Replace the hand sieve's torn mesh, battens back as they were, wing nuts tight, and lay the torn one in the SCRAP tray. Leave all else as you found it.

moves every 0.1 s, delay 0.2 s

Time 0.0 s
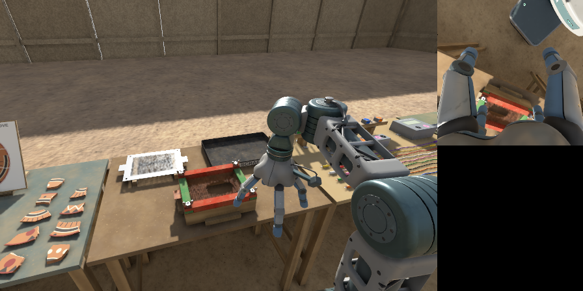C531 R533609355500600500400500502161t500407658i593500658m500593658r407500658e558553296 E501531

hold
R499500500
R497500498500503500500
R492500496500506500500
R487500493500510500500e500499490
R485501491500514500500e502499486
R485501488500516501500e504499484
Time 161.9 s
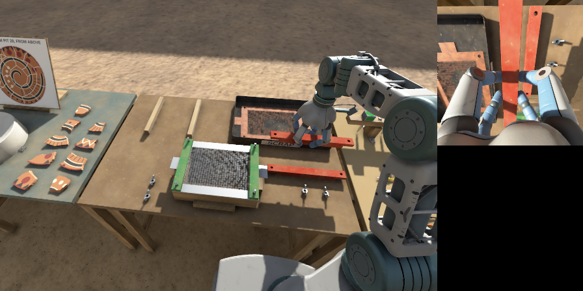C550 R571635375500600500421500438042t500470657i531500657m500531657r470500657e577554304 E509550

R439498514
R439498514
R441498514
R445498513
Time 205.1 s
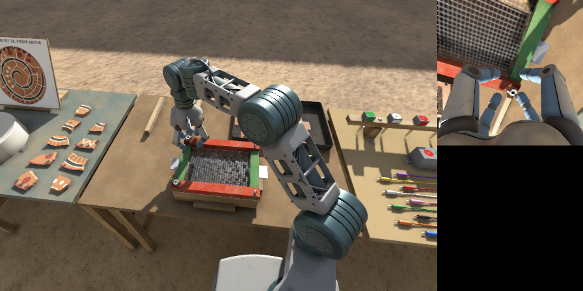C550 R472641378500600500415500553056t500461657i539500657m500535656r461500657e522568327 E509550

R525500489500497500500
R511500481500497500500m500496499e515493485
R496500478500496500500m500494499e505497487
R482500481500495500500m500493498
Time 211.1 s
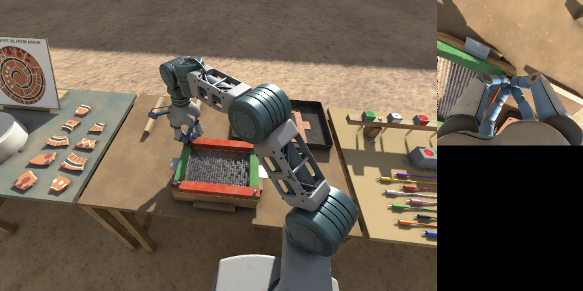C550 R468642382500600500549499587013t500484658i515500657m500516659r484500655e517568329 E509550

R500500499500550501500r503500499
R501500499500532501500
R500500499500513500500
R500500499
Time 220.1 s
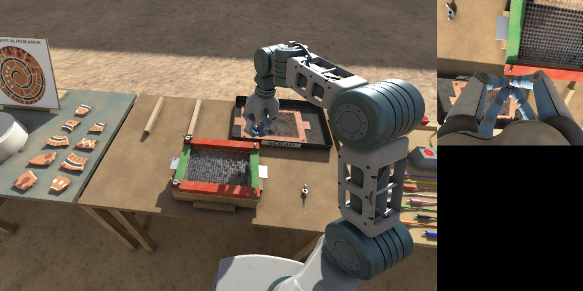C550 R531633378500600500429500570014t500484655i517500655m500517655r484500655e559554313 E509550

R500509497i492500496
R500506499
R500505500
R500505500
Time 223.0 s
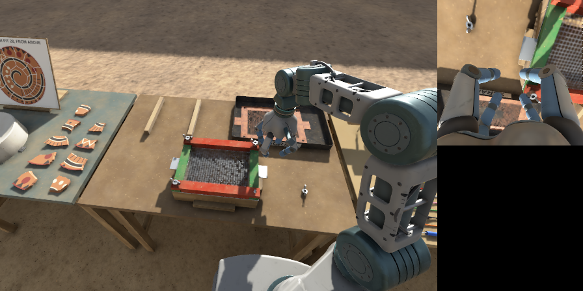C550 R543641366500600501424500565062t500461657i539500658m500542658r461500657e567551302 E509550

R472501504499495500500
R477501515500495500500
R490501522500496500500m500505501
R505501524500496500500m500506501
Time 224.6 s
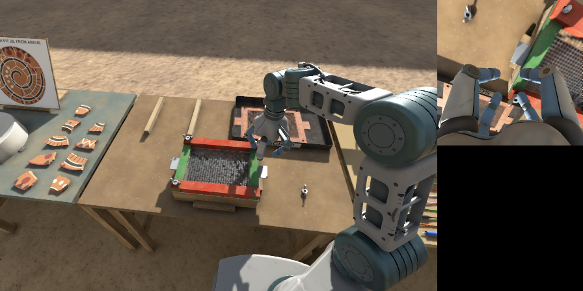C550 R534641367500600500411500545055t500461657i539500658m500534656r461500657e563553305 E509550

R517500521500496500500m500506502
R527500514500496500500m500505501
R529500502500497500500
R524501491500497500500
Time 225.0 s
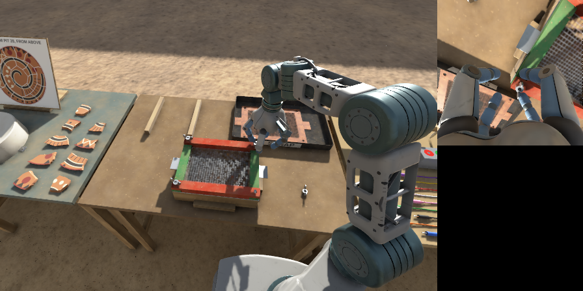C550 R538641375500600500408500540062t500461657i539500658m500541658r461500657e562554310 E509550

R512500482501496500500
R499500478500496500500m500495499
R484500480500496499500m500494499
R474501486500495499500m500494499
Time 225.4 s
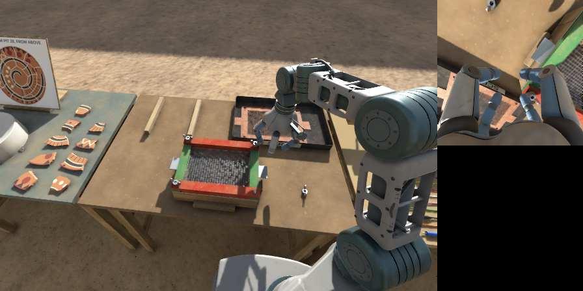C550 R546641371500600500406499535065t500461657i539500658m500544658r461500657e567553307 E509550

R471501498500495500500
R475501510499495500500
R487500520499496500500m500504501
R501500525500496500500m500505502
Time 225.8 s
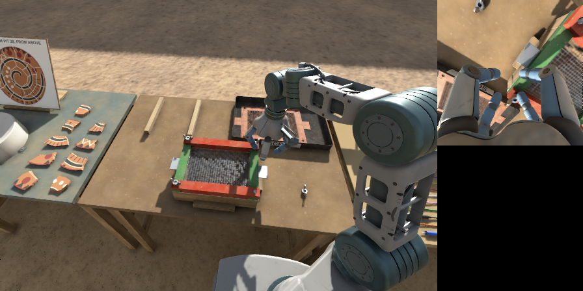C550 R537641368500600501404500529055t500461657i539500658m500534656r461500657e564552304 E509550

R515500523500496500500m500506502
R524501518501497500500m500505501
R528501506501497500500m500502500
R525500493500497500500
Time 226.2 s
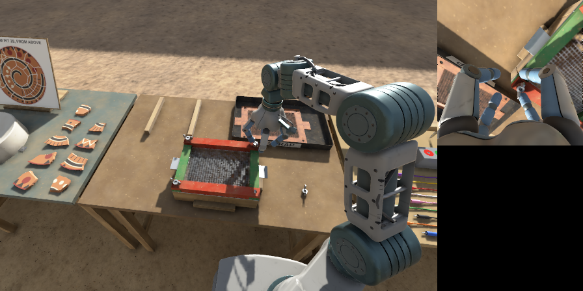C550 R538642377500600500403500523062t500461657i539500658m500541658r461500657e562555312 E509550

R513500483500496500500m500496499
R500500477500496500500m500494499
R487500478500496500500m500493499
R477500483500496500500m500494499
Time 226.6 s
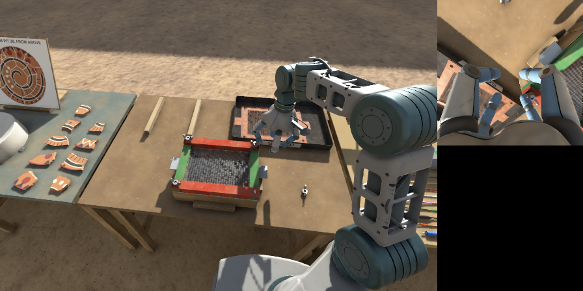C550 R546642373500600500402500518065t500461657i539500658m500544658r461500657e566554309 E509550

R472501495499495499500e489503502
R474501507499495499500m500502500e487508512
R485501519500495500500m500505501
R494500524500496501500m500506501
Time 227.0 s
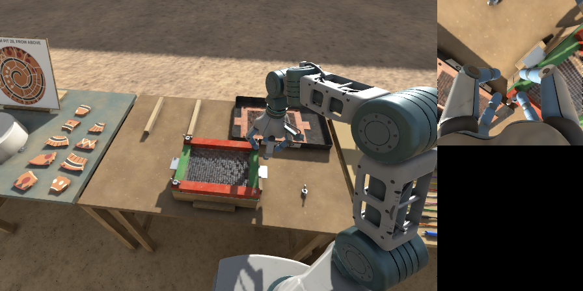C550 R537642369500600500401500512054t500461657i539500658m500534656r461500657e564552305 E509550

R492501514m500506501
R485502502m500505501
R487501497
R495501498m500500501
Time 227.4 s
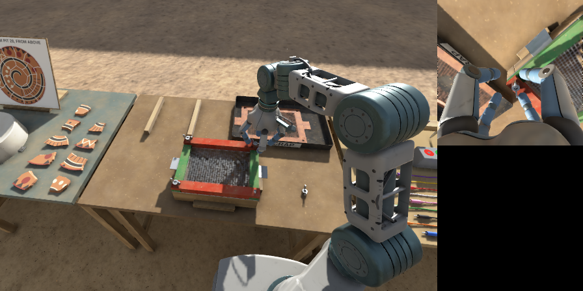C550 R533642375500600500400500508060t500461657i539500658m500539657r461500657e561555312 E509550

Rm500499500
Rt500505500i494500500m500494500r505500500
Rm500494500
Rt500505500i494500500m500494500r505500500
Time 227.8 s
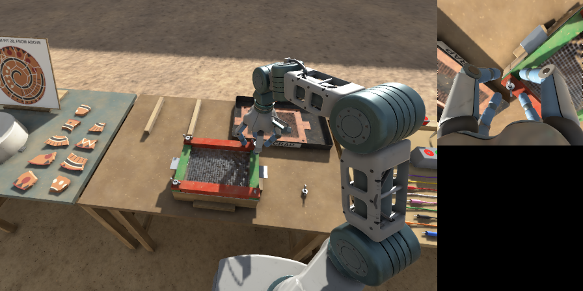C550 R531643375500600500400500508061t500461657i539500658m500540658r461500657e559556312 E509550

Rt500505500i494500500m500494500r505500500
Rt500505500i494500500m500494500r505500500
Rt500505500i494500500m500494500r505500500
Rt500505500i494500500m500494500r505500500
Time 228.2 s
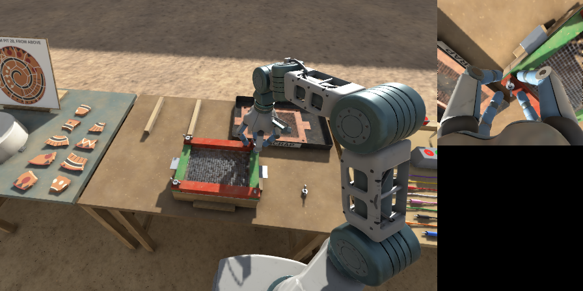C550 R531642375500600500400500508047t500467657i532500658m500533658r467500657e559555312 E509550

Rt500505500i494500500m500494500r505500500
Rt500505500i494500500m500494500r505500500
Rt500505500i494500500m500494500r505500500
Rt500505500i494500500m500494500r505500500
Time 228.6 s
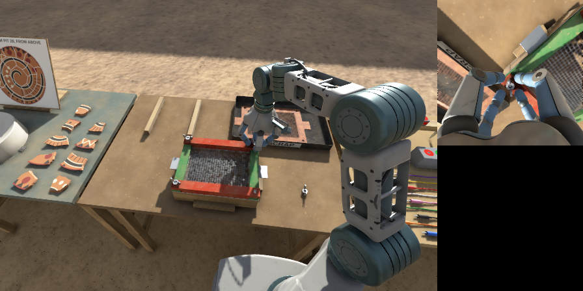C550 R531642375500600500400500508033t500474657i525500658m500526658r473500657e559555312 E509550

Rt500505500i494500500m500494500r505500500
Rt500505500i494500500m500494500r505500500
Rt500505500i494500500m500494500r505500500
Rt500505500i499500499m500499499r505500500
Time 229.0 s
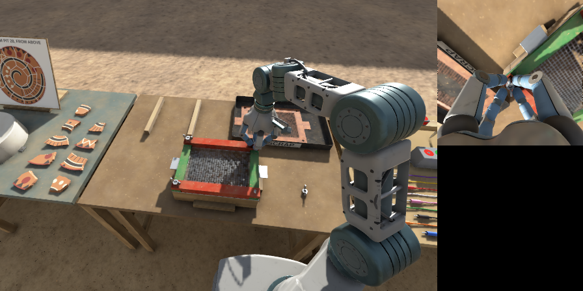C550 R531642375500600500400500508021t500480657i518500658m500519658r479500657e559555312 E509550

Rt500501500r505500500
Rt500502499i496500498m500496498r502500499
Rt500504498i490500496m500490496r505500497
Rt500507496i486500494m500486494r509500494
Rt500508496i485500493m500485493r512500494
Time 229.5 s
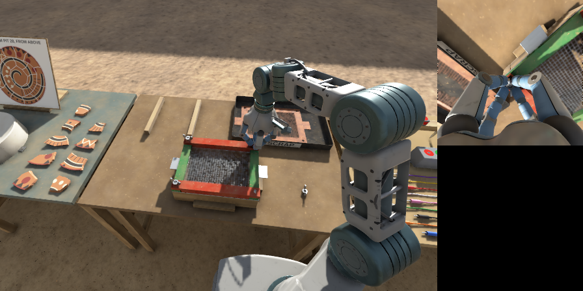C550 R531642375500600500400500508015t500483658i516500658m500517658r483500658e559555312 E509550

R500499500500503500500t500506497i489500495m500490495r508500496
R500499500500522500500t500505498m500490496r507500497
R500500500500542499500
R500499500500552499500m500489495r508500496
R500500500500553500500t500507497i487500494m500488494r509500496
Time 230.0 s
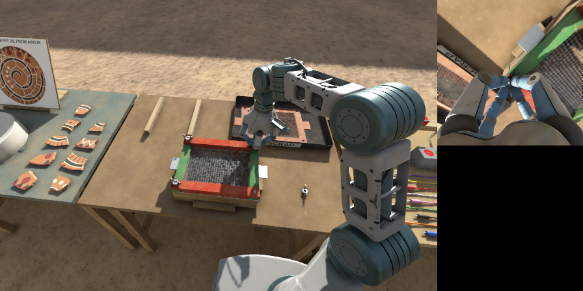C550 R531642375500600500402500521014t500484657i515500658m500516658r484500657e559555312 E509550

R500500500500554500500t500508496i486500493m501487494r510500495
R501499500500554500500m501486494r511500495
R501500500500554500500m501486493e501501500
R501500500500554500500m501486493
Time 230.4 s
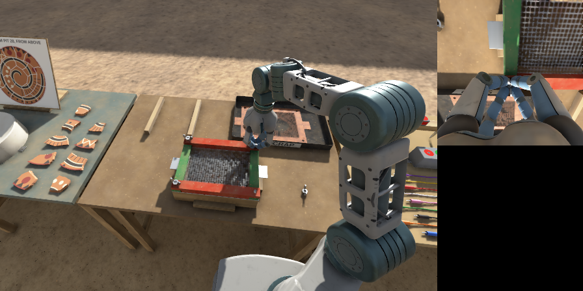C550 R530642375500600500444500583014t500484657i515500658m500516658r484500657e558554312 E509550

R501499500500554500500m501486493
R501500500500554500500
R501500500500554500500
R501499500500554500500t500507497i487500494m501488494r509500496
